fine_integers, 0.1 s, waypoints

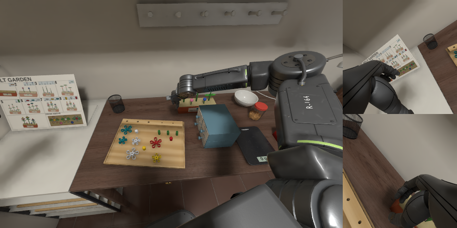R 584 -226 153, 1 -1 -100, 100 -6 1, 26, tips 13 20 104, 20 59 105, 5 59 105, -8 34 55, -18 33 50. L 459 336 353, 0 0 -100, -100 0 0, 81, tips 13 10 103, 18 -89 104, 3 -90 105, -11 -90 102, -24 -88 86. Base. Head -21 46. Camera 128 -28 594, 65 -25 -72, -35 -93 0
58390,-22578,15314,22773,21515,-3,2630,1288,1986,10398,1976,5866,10530,547,5886,10528,-845,3427,5502,-1757,3284,5009,45853,33611,35292,22207,-22189,-17,8060,1261,1036,10330,1774,-8905,10425,335,-8955,10525,-1055,-9012,10210,-2367,-8788,8574,0,0,0,-3629,7998

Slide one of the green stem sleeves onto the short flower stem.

54409,-13465,9159,21968,22452,-73,2562,1209,2045,10398,1973,5872,10528,544,5891,10524,-853,3441,5442,-1727,3284,5024,45892,33624,35255,22212,-22196,-6,8060,1261,1036,10329,1774,-8905,10425,335,-8955,10524,-1055,-9012,10210,-2367,-8788,8574,-17,16,1,-3585,7993
